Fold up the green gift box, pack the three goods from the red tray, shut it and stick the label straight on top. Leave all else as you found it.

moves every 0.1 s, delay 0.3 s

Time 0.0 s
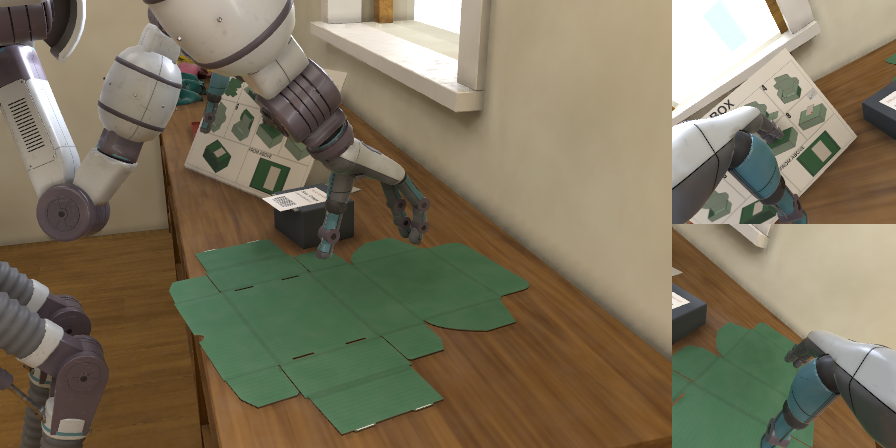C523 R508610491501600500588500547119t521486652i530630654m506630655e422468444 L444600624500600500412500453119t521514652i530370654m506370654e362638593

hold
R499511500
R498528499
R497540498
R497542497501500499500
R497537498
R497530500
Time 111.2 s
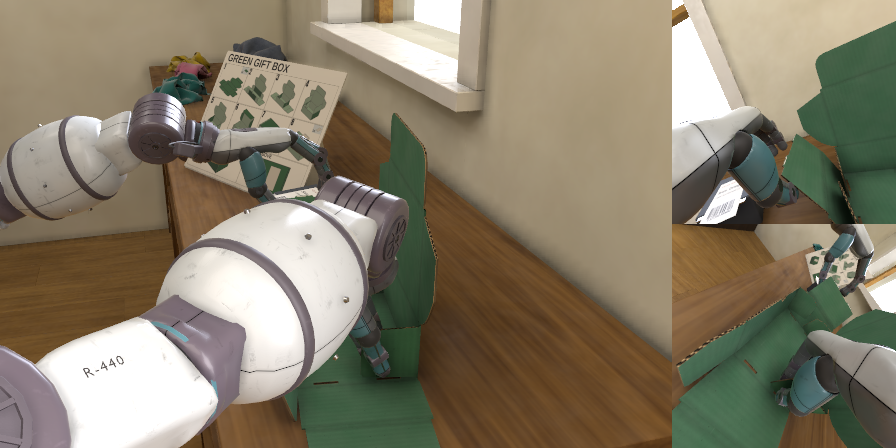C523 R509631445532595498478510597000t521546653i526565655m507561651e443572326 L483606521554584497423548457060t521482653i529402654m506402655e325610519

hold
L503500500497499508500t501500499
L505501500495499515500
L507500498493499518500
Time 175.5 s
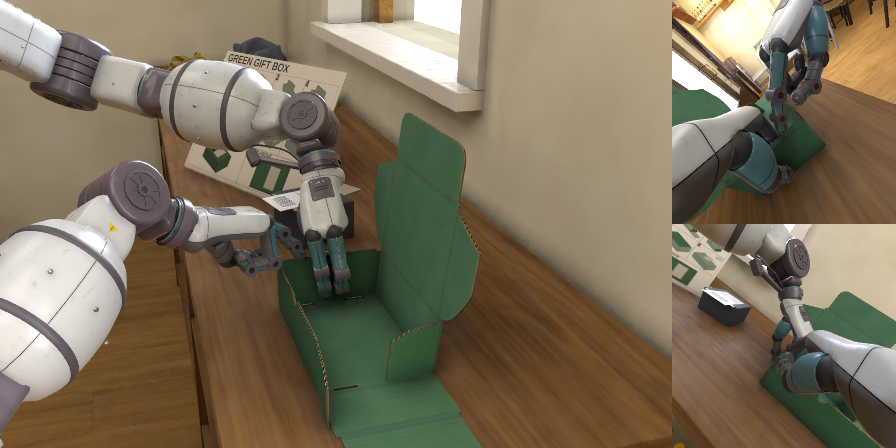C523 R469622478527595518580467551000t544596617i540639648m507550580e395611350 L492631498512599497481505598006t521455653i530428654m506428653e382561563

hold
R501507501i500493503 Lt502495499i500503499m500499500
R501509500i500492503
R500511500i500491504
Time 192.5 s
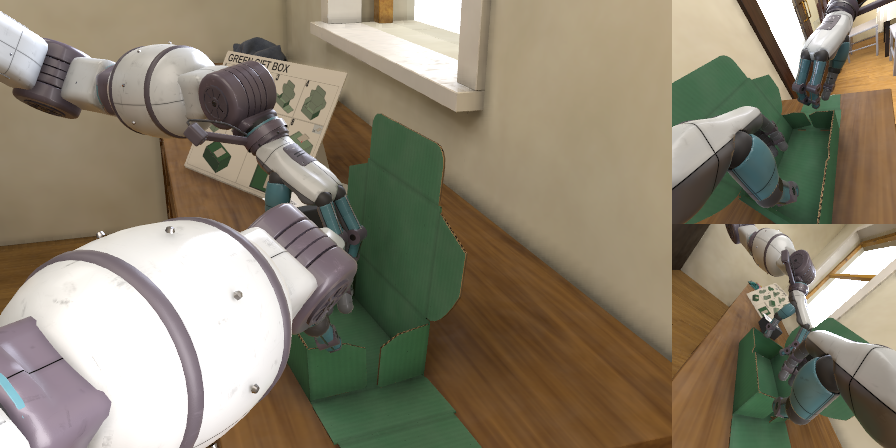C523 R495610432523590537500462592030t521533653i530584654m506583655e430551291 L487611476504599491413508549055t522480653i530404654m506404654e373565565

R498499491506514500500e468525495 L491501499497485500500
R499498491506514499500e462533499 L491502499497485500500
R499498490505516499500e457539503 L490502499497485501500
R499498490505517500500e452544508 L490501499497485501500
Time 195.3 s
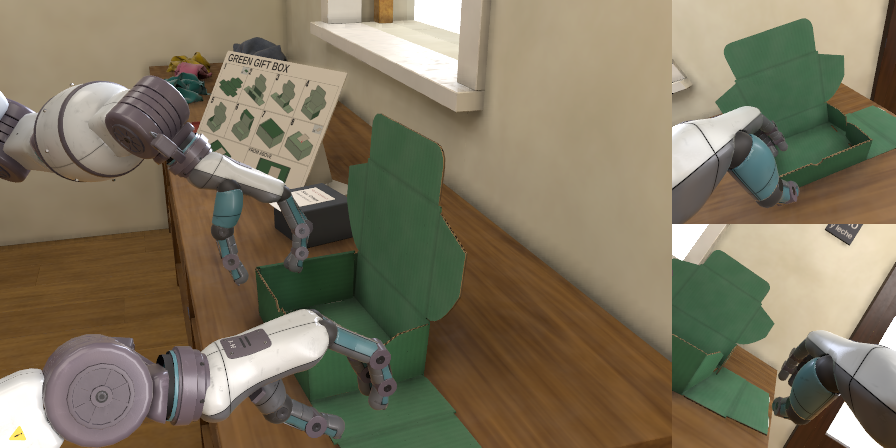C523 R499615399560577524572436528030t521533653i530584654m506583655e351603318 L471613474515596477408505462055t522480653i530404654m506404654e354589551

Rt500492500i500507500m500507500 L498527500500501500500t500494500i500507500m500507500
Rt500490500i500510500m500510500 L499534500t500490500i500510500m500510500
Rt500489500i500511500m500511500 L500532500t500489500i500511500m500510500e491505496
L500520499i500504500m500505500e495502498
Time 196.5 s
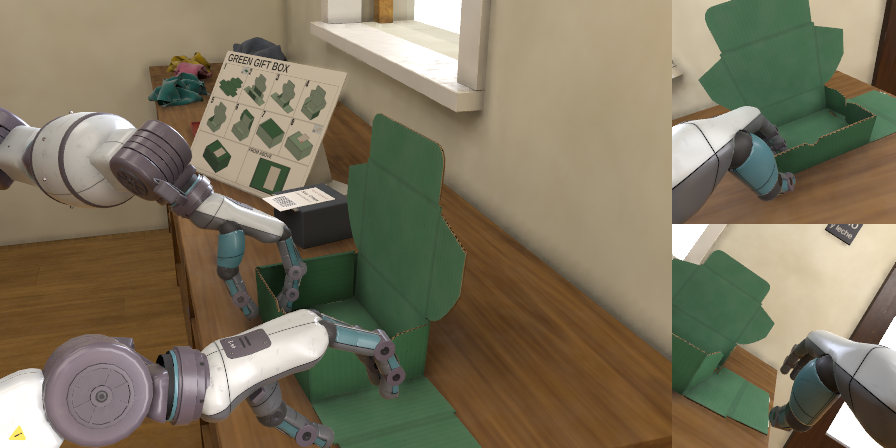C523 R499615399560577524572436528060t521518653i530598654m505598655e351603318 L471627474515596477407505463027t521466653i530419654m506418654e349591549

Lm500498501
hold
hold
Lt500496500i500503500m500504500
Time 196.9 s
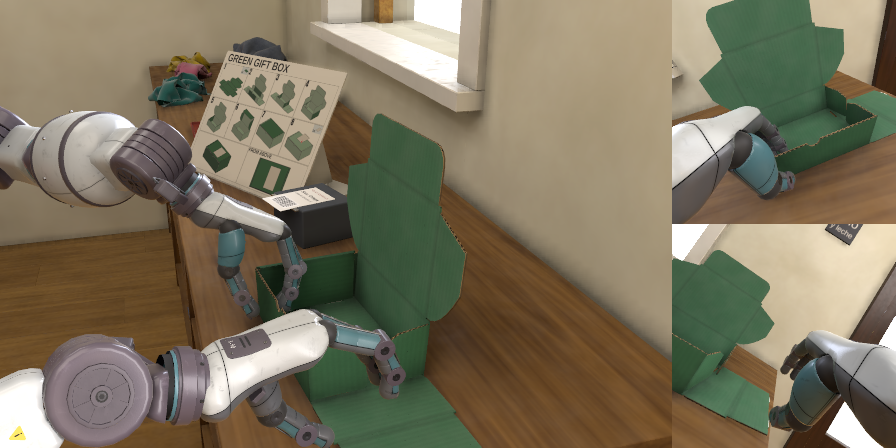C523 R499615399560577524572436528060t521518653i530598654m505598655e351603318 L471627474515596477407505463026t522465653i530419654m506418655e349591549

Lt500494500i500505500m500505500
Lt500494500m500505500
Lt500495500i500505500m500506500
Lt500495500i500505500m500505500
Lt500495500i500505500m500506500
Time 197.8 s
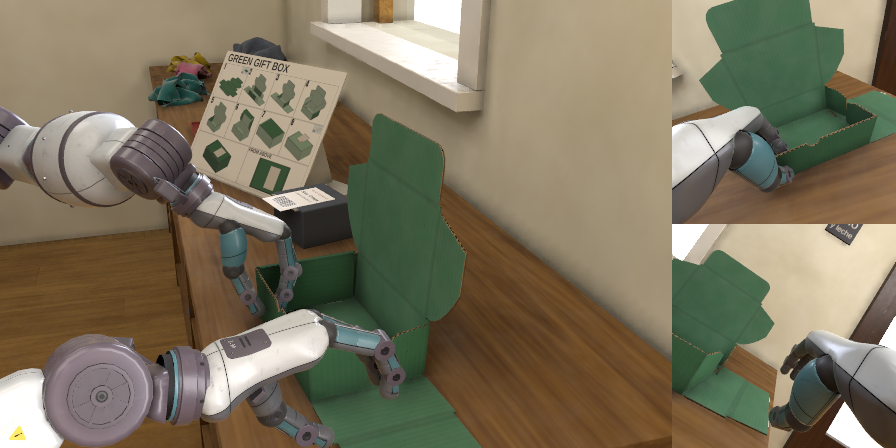C523 R499615399560577524572436528060t521518653i530598654m505598655e351603318 L471627474515596477407505463007t522456653i530428655m506429655e349591549

Lt500494498i500503499m500503498
L500501500t502483493i499510495m500507496
Lt503473488i499516492m501511495
Lt504471487i499518492m501511495
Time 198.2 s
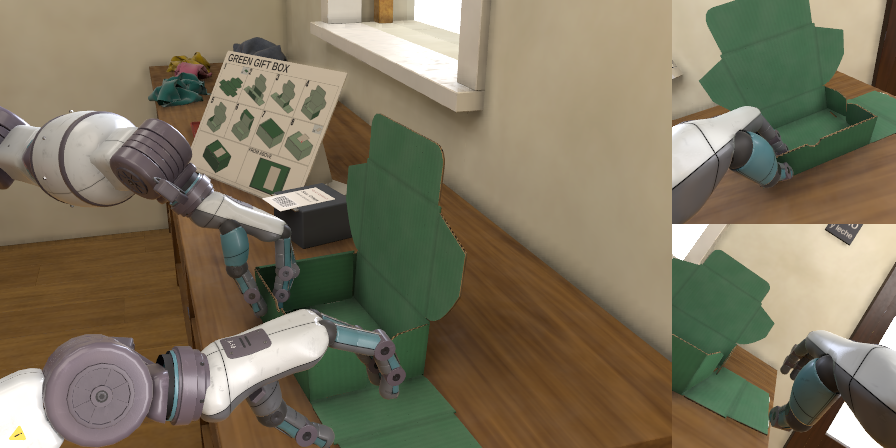C523 R499615399560577524572436528060t521518653i530598654m505598655e351603318 L471627474515596477407505463000t521453654i530432655m506432656e349591549

Lm501511495
R499503500500500499500
R498508499501500497500
R498512499502500495500 L503495501499500504500
R498514499502500494500 L507486503496500511500
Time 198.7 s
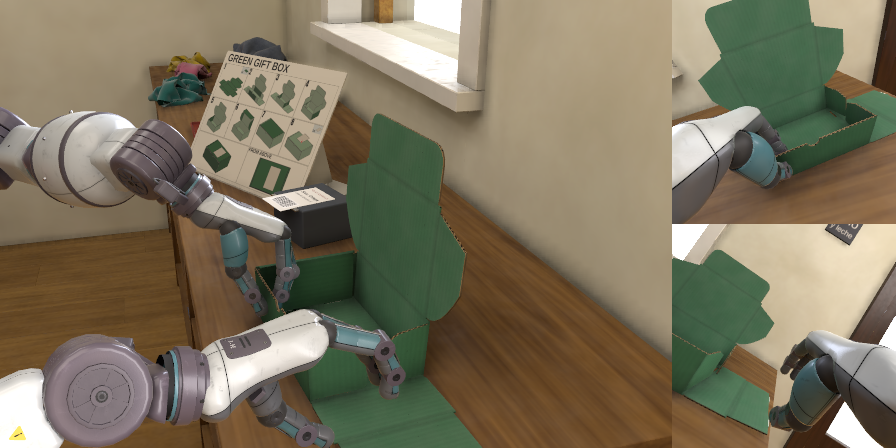C523 R499615399560577524572436528060t521518653i530598654m505598655e351603318 L471627474515596477407505463000t521451653i529433654m506433654e349591549

R498514499502500494500 L511479504494500515500
R498514499502500494500 L512479505495500515500
R497514499502500494500 L511483504496500513500
R497514498502501495500 L509487503496500510500
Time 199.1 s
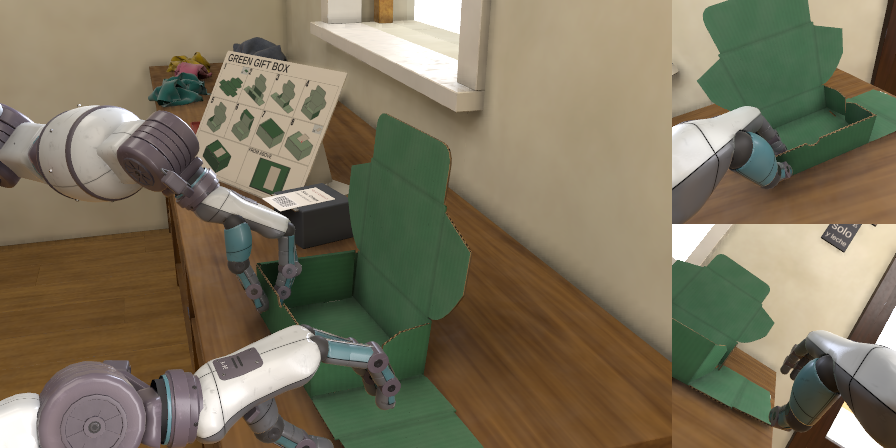C523 R498619398564572525567431526060t521518653i530598654m505598655e346605322 L472624475508596475407498463000t521451653i528433654m506433654e353590550

R500510500502501496500 L505491502497500507500
R507505503
R515502506 L501499500
R522501508
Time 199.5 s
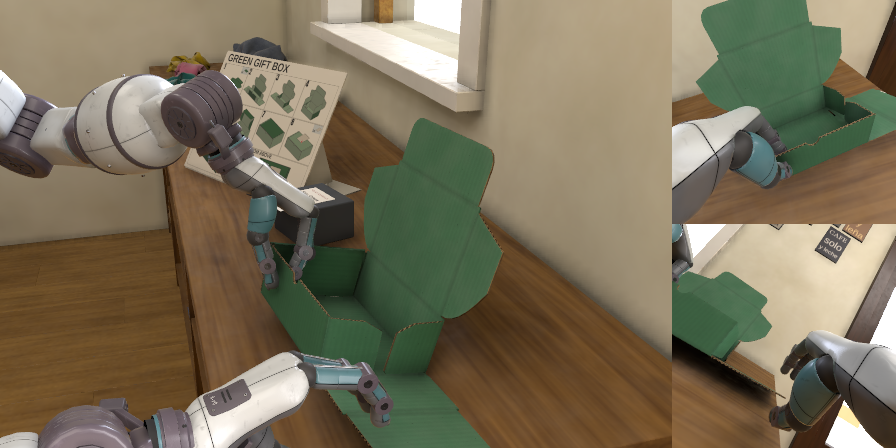C523 R497624398570566527562425524060t521518653i530598654m505598655e340607328 L476617476491594468409479464000t521451653i528433654m506433654e365586549

R525500510
R525500510
R518498507 L498503499501500498500
R508495504 L494507498502500494500
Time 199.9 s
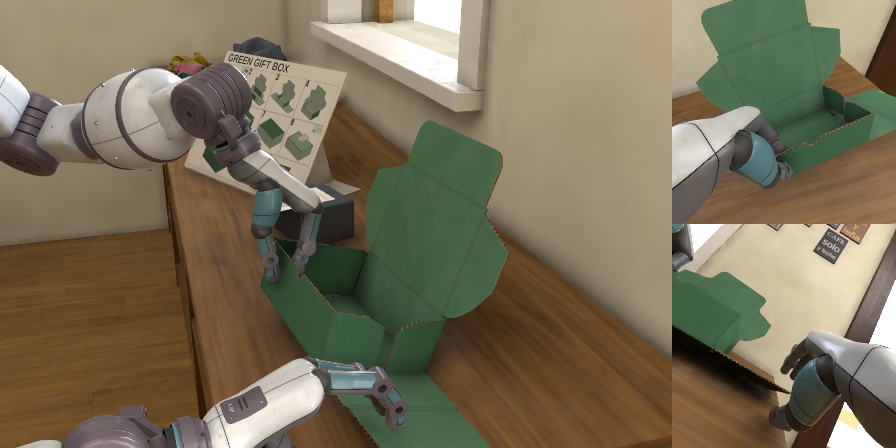C523 R503626400571564527560423523060t521518653i530598654m505598655e345609332 L476616476488594467410476464000t521451653i528433654m506433654e367586549

R501493502 L491511497503500491500
R499491502 L490514497504500490500e477505503
R499490502 L490514497504500489500e477505503
R499489503 L492514496504500490500
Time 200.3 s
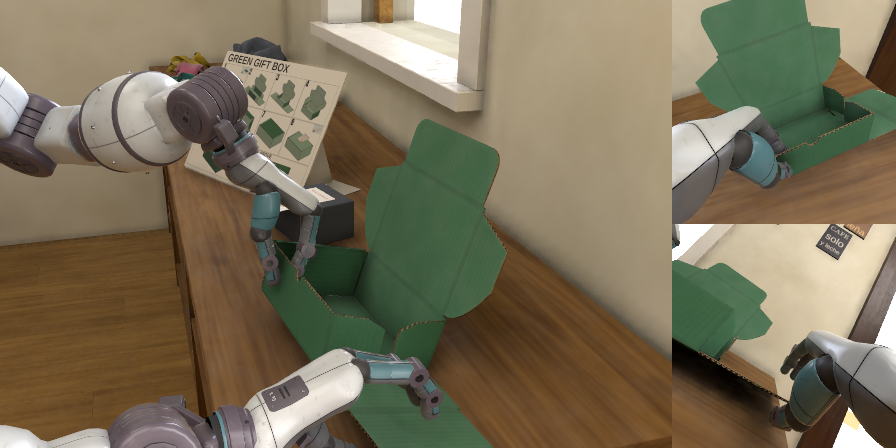C523 R511625403571565527560424523060t521518653i530598654m505598655e353611334 L476618476492595469409480464000t521451653i528433654m506433654e364586549

R499486505499500501500 L493515497503500491500
R499480507499500502500 L495515498503500492500
R498478510499500504500 L495513499502500494500
R498477513498500506500 L497507499
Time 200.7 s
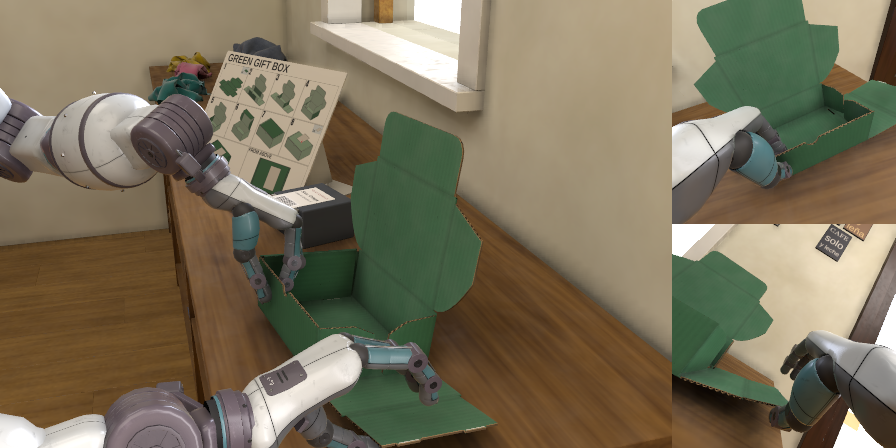C523 R510621404571565527560424523060t521518653i530598654m505598655e353611333 L472623475506597475407496463000t521451653i528433654m506433654e355589550

R497476516497500507500t501501500
R496475520497499507500e520499497 L500504500
R494476523498499506500e519501502
R493477525498500505500t501502500e517504510
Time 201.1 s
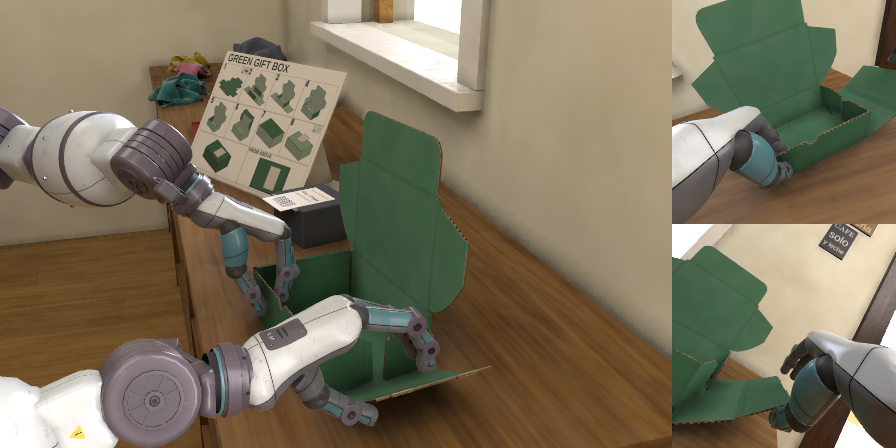C523 R509612408568569526564428525061t521517653i530598654m505598655e357610332 L471627474515596477407506463000t522450653i528433654m506434654e349591549

R493484521498500504500
R497491511
Rt501502500
Rt501502500
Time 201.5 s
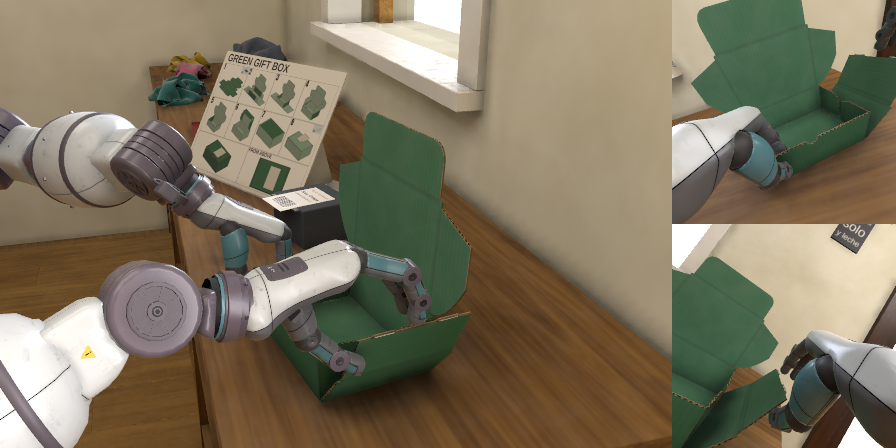C523 R507603417561576523571435527061t521517653i530598654m505598655e365611334 L471627474515596477407506463000t522450653i528433654m506434654e349591549

Rt501502500 Lt502472488i501519492
R500498503503504501500
R501496506506510503500 L500504500
R501495508508514506500e486515556 L500505500
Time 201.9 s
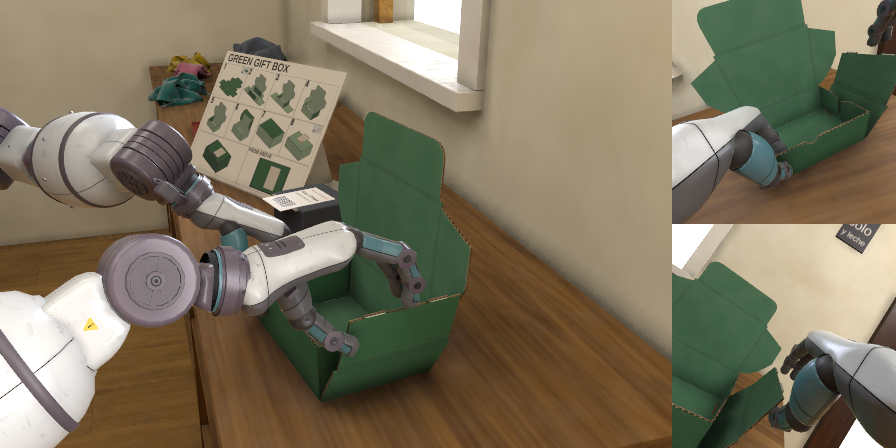C523 R506601420560577523571436528060t521518653i530598654m506598655e367611335 L471627474515596477407506463000t522450653i528433654m506434654e349591549

R501496509508515508500e495511551 L500506500500500500500
R503498507505512511500e511506532
R506501505502508515500e531500508
R509503502500504518500e543496496
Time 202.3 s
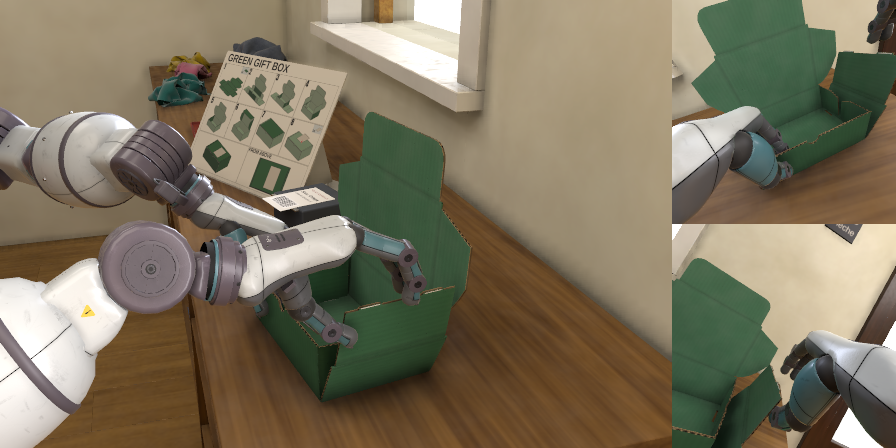C523 R506600421559578522577438515060t521518653i530598654m506598655e363615349 L471627474515596477407506463000t523450653i532433654m506434654e349591549

R509506501499501519500e544495499
R508507502497499519500 L500506500500500501500
R507506502495498519500t501500500
R506505503494498518500
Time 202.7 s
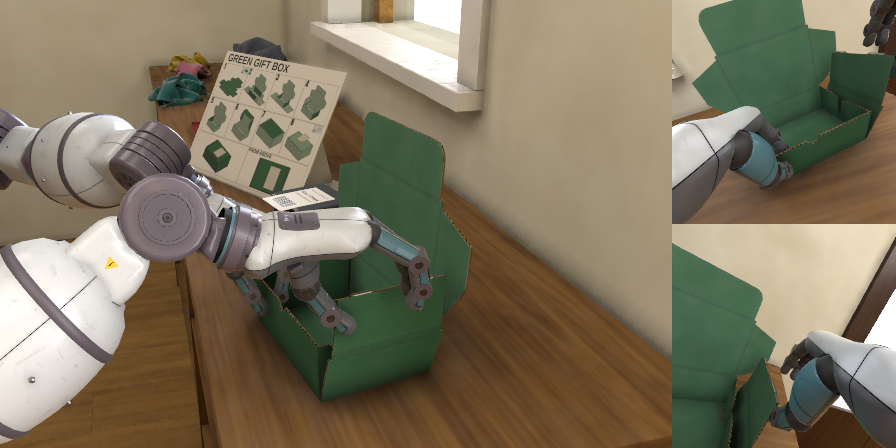C523 R507600423545587519589454502059t521518653i530598654m506598655e373616355 L471627474515596478407506463000t523451653i532433654m506434654e349591549

R506506504492498517500
R504505504491495513500
R501504503493489506500
R499503501496484501500
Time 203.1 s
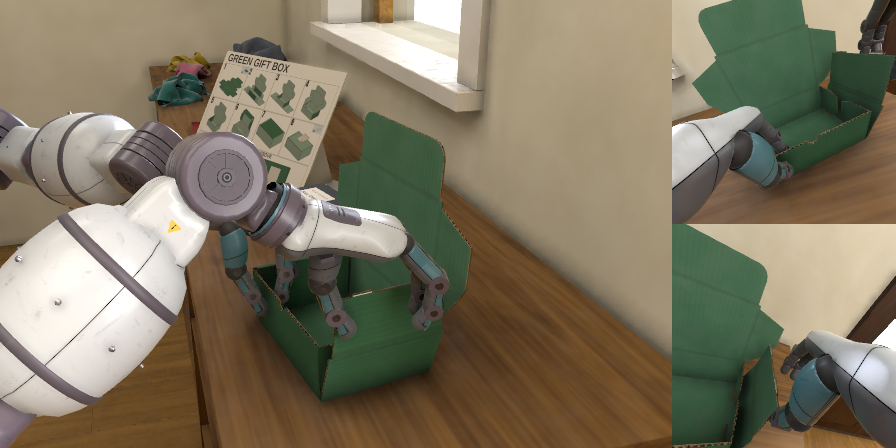C523 R509604424520597514598479506060t521518653i530598654m506598655e390614358 L471627474515596478407506463000t523451653i532433654m506434654e349591549

R499502499497482499500t501500500
R499502499498482499500
R499503500498482499500
R500504499499481499500t499500500
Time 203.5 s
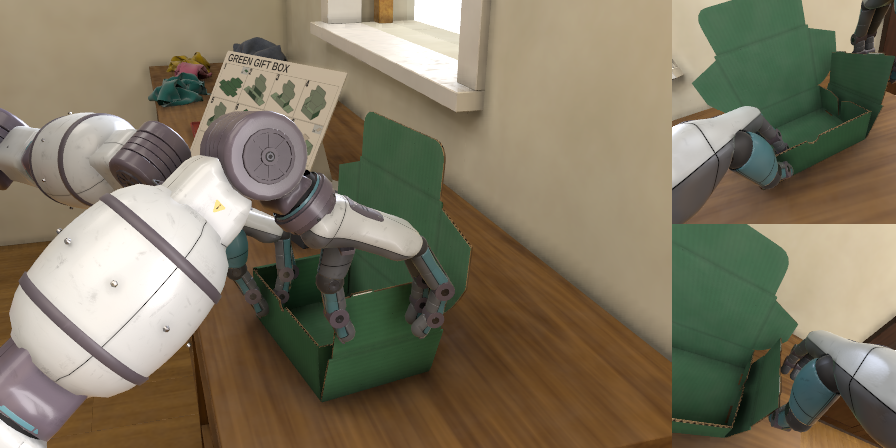C523 R508606425508600506597491522060t522518653i530598654m506598655e399611355 L471627474515596478407506463000t523451653i532433654m506434654e349591549

R501503499500481499500
R501503498501481498500
R501502498501481498500
R501502498501482498500 Lm500509496
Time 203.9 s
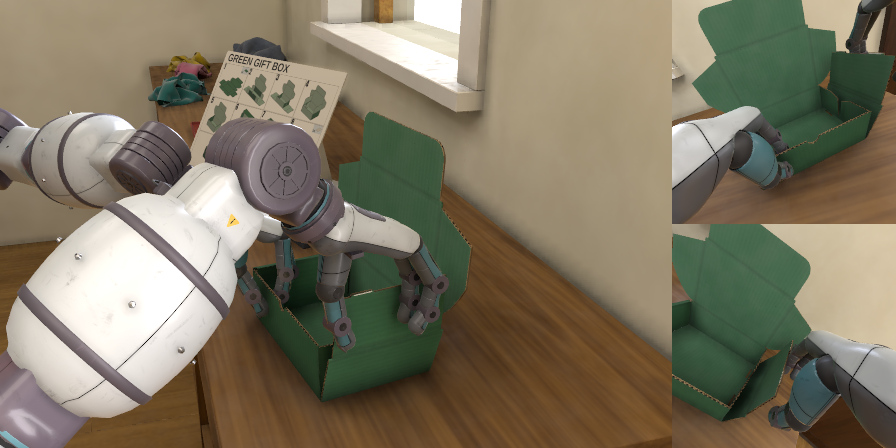C523 R508607424508600504588491547060t522518653i530598654m506598655e403607345 L471627474515596478407506463000t523451653i532433654m506434654e349591549

R502502498501482499500i501500501
R502503499502481499500
R503502499502481498500
R502502499501482498500
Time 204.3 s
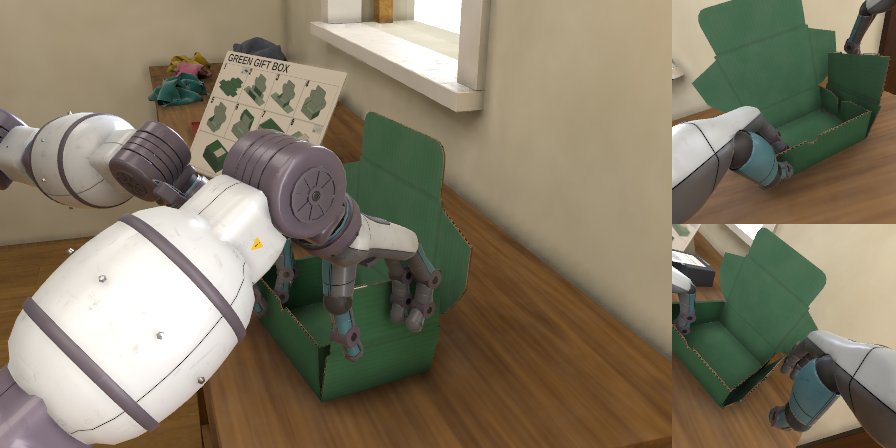C523 R508607423510599506571488569060t521518653i530598654m506598655e406603335 L471627474515596478407506463000t523451653i532433654m506434654e349591549

R502502499501482498500
R502502501501481499500
R503501503501481499500i500500499
R504501504501481498500i499500499
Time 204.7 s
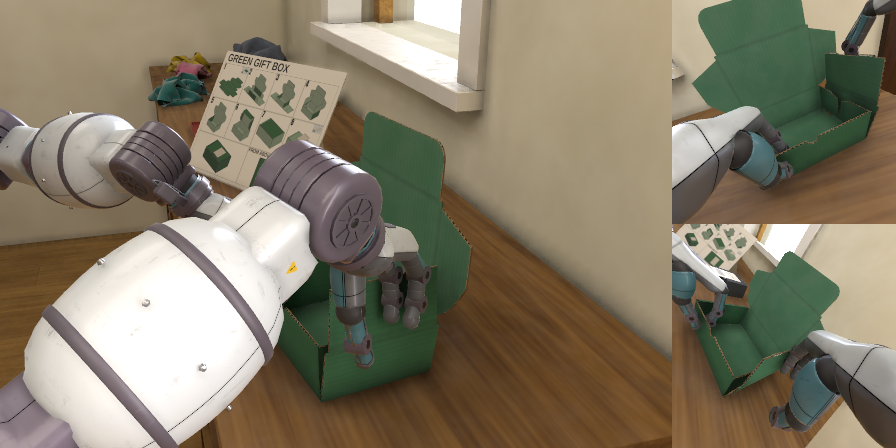C523 R509608423511599510549486586060t521518653i530598655m506598655e411597328 L471627474515596478407506463000t523451653i532433654m505434654e349591549

R503501504500482498500e516493504
R503501504500482498500
R503501505501481498500
R504501505500481499500
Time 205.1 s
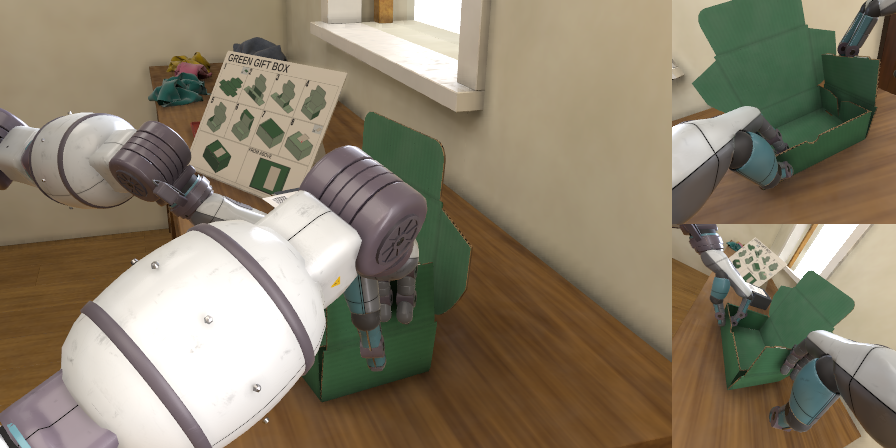C523 R510608424510598514523484596059t521518653i530598654m506598655e417593325 L471627474515596478407506463000t523451653i532433654m505434654e349591549

R503501506500482499500
R502501510500482498500i501501500
R500502515499482498500
R499502518498481498500
